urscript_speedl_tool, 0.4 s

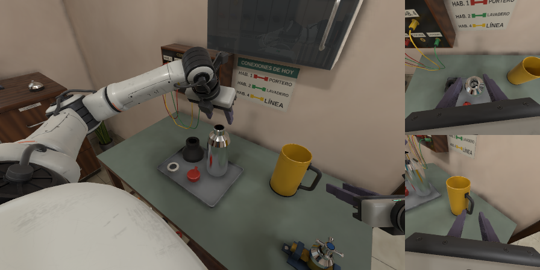R 390 439 326, -4 58 81, 100 0 4, 38. L 60 331 535, 27 81 52, 89 0 -46, 64. Base. Head 48 37. Camera 599, 0 60 80, 100 0 0

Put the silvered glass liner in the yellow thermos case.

speedl(in_tool([0.014, -0.003, 0.078, 0.02, 0.01, 0.00]), a=5) # right
rq_move(180) # right
speedl(in_tool([0.000, 0.000, 0.000, 0.00, 0.00, 0.00]), a=5) # left
rq_move(127) # left
set_base([0.000, 0.000, 0.000])
set_head([0.00, 0.00])
